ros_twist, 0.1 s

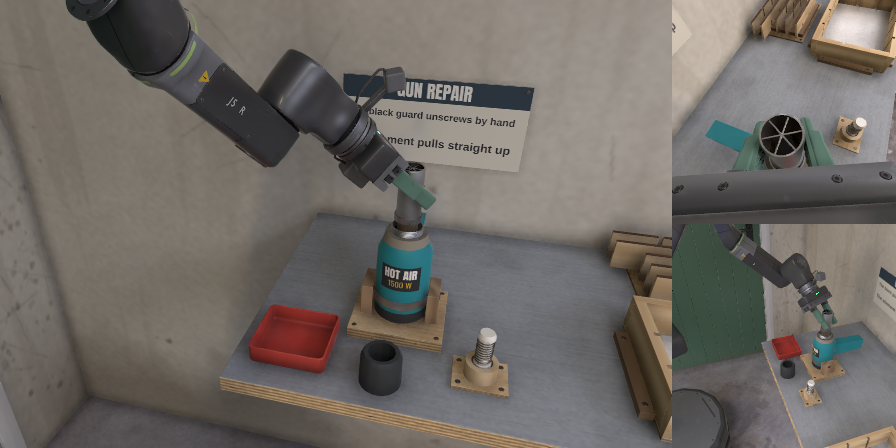R 550 -522 218, 7 -74 -67, -100 -10 0, 35. Camera -99 -324 539, 87 -11 -49, -12 -99 1

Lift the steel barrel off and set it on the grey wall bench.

twist: {linear: {x: 0.000, y: -0.001, z: 0.085}, angular: {x: 0.00, y: 0.00, z: 0.00}}
gripper: {position: 0.026}
